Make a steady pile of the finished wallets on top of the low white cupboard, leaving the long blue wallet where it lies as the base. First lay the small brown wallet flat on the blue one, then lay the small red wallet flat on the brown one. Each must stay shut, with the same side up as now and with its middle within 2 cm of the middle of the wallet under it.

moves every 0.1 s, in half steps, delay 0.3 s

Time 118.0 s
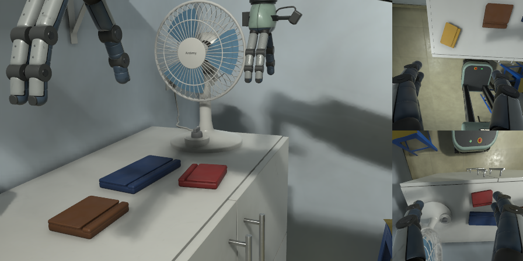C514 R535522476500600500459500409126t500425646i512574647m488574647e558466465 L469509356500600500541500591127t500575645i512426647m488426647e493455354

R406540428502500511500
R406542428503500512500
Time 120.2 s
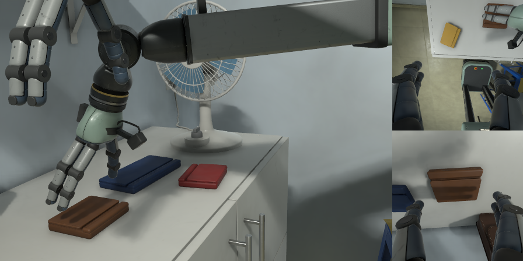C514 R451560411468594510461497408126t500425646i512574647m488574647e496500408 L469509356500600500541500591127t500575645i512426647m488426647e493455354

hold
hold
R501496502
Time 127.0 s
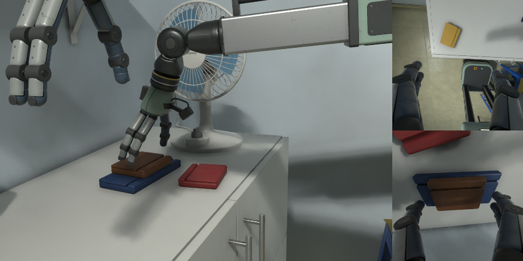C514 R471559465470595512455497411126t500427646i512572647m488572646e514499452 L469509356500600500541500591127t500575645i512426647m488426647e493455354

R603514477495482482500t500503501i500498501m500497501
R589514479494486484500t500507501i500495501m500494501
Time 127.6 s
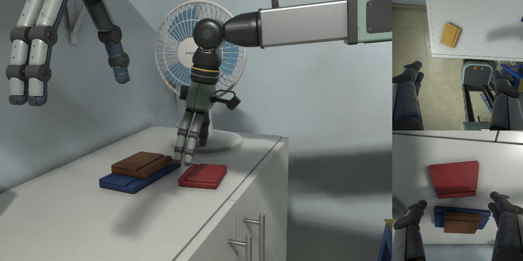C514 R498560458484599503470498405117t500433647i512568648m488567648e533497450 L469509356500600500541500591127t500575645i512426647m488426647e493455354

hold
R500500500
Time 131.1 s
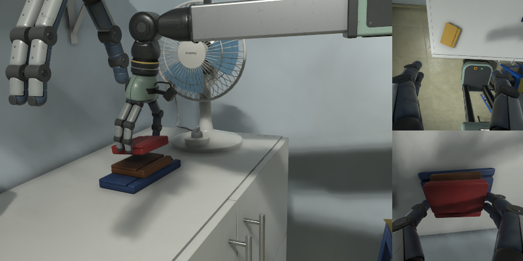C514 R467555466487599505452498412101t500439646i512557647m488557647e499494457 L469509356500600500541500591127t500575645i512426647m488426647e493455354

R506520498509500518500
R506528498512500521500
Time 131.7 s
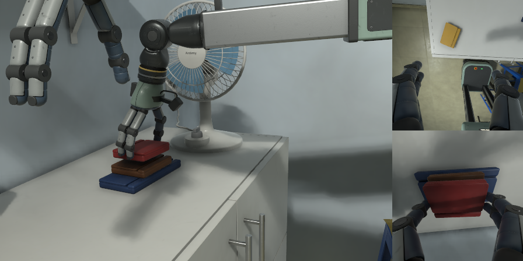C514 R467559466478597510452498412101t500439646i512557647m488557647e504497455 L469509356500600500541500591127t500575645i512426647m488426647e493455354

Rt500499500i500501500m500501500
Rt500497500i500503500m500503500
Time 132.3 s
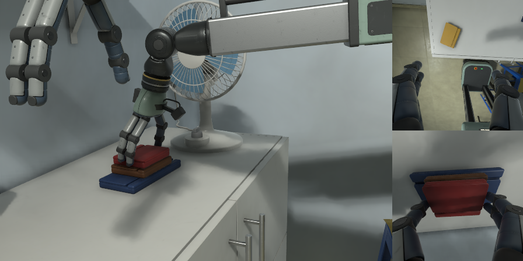C514 R467561466475596512452498412106t500436645i512559647m488559647e507501453 L469509356500600500541500591127t500575645i512426647m488426647e493455354

Rt500501500
hold
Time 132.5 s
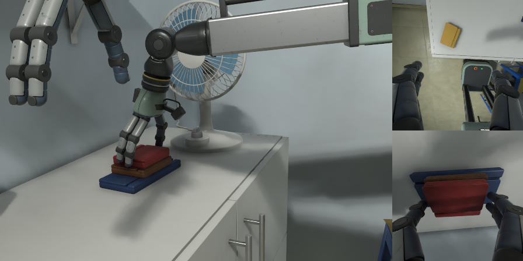C514 R467561466475596512452498412117t500431645i512565647m488565647e507501453 L469509356500600500541500591127t500575645i512426647m488426647e493455354

hold
hold
R502478499
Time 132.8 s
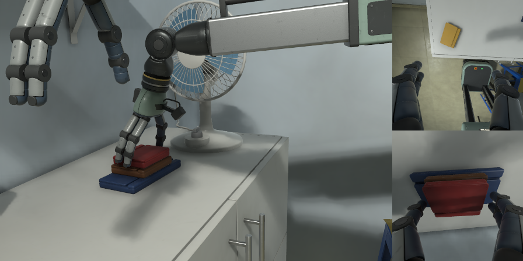C514 R467561466475596512452498412120t500431645i512568647m488568647e507501453 L469509356500600500541500591127t500575645i512426647m488426647e493455354

R504456499
R517430496499500498500
R533420492498500497500
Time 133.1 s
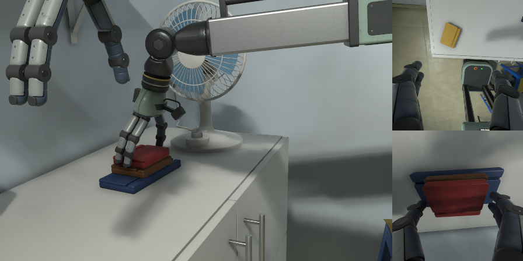C514 R467561466475596512452498412120t500431645i512568647m488568647e507501453 L469509356500600500541500591127t500575645i512426647m488426647e493455354

R554418488498500494500
R573426483497500492500
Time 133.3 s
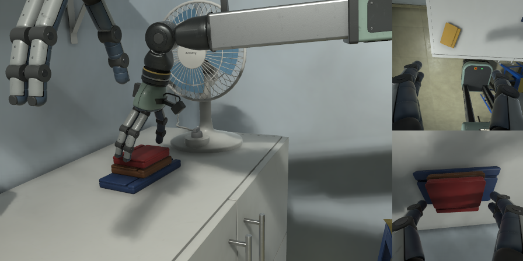C514 R468557466475596512452498412120t500431645i512568647m488568647e507498453 L469509356500600500541500591127t500575645i512426647m488426647e493455354

R587434478498500489500
R590442476496500491500
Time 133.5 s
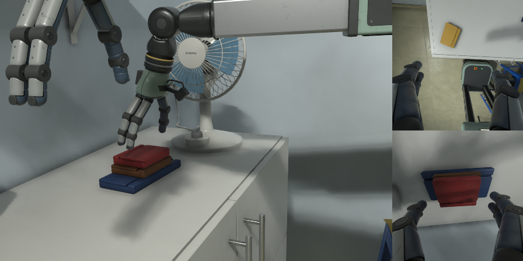C514 R471550465476596511452498412120t500431645i512568647m488568647e509492453 L469509356500600500541500591127t500575645i512426647m488426647e493455354

R587448478497500492500
R576456481498500494500
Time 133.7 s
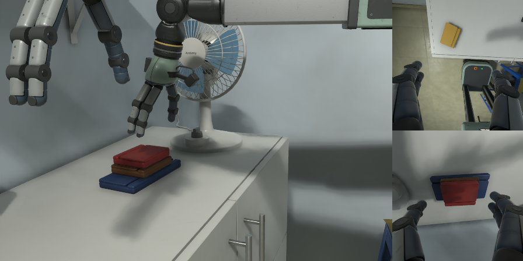C514 R478543463478597511452499412120t500431645i512568647m488568647e514486451 L469509356500600500541500591127t500575645i512426647m488426647e493455354

R550470488
hold
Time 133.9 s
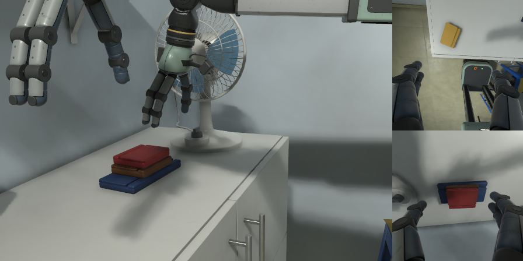C514 R486538461480598510452499412120t500431645i512568647m488568647e520482450 L469509356500600500541500591127t500575645i512426647m488426647e493455354

hold
hold
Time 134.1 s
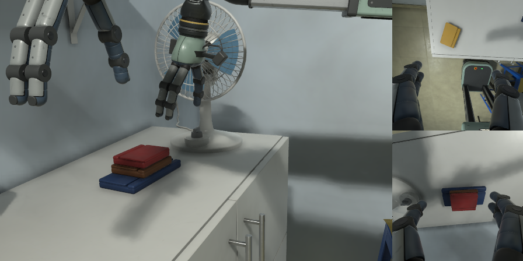C514 R492535459482598509452500412120t500431645i512568647m488568647e527478449 L469509356500600500541500591127t500575645i512426647m488426647e493455354

hold
hold
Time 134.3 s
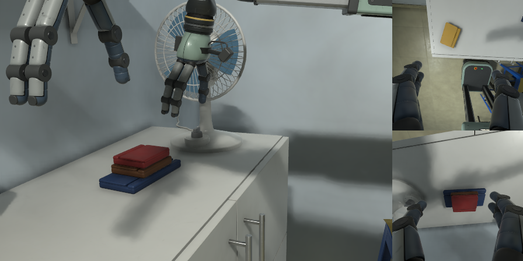C514 R494534459482598509452500412120t500431645i512568647m488568647e529477448 L469509356500600500541500591127t500575645i512426647m488426647e493455354

hold
hold
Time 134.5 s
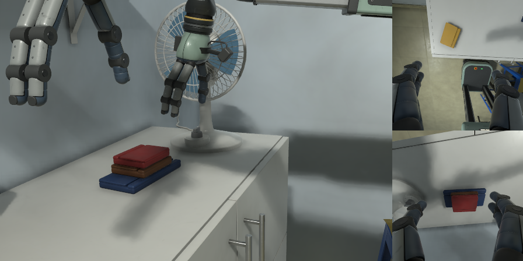C514 R494534459483598509452500412120t500431645i512568647m488568647e529477448 L469509356500600500541500591127t500575645i512426647m488426647e493455354

hold
hold
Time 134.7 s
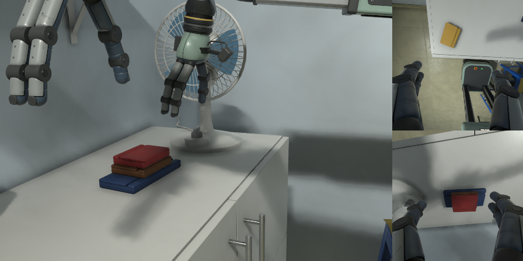C514 R494534459483598509452500412120t500431645i512568647m488568647e529477448 L469509356500600500541500591127t500575645i512426647m488426647e493455354

hold
hold
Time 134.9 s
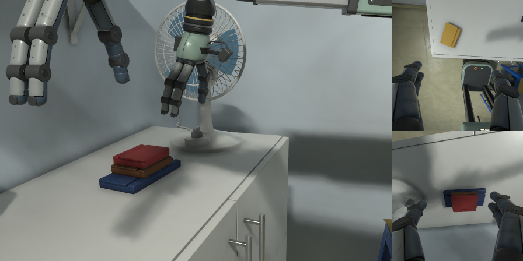C514 R494534459483598509452500412120t500431645i512568647m488568647e529477448 L469509356500600500541500591127t500575645i512426647m488426647e493455354

hold
hold
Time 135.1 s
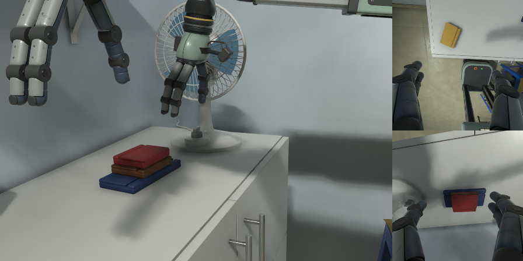C514 R494534459483598509452500412120t500431645i512568647m488568647e529477448 L469509356500600500541500591127t500575645i512426647m488426647e493455354

done
